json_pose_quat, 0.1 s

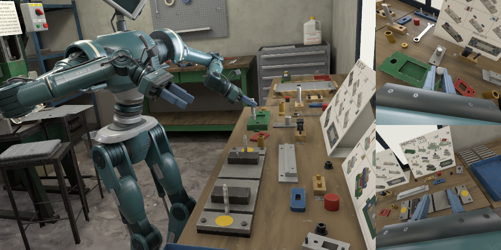R 496 -240 294, 79 24 -56, 27 -96 -3, 44. L 396 353 118, 69 44 -58, 54 -84 1, 15. Base. Camera 1034 -907 502, -60 74 -31, 79 60 -12
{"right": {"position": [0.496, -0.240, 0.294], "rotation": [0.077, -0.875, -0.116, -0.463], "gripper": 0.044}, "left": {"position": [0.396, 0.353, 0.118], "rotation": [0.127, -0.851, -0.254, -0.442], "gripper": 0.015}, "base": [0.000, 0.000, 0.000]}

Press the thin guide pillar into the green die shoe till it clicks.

{"left": {"position": [0.405, 0.360, 0.113], "rotation": [0.127, -0.855, -0.254, -0.434], "gripper": 0.000}}
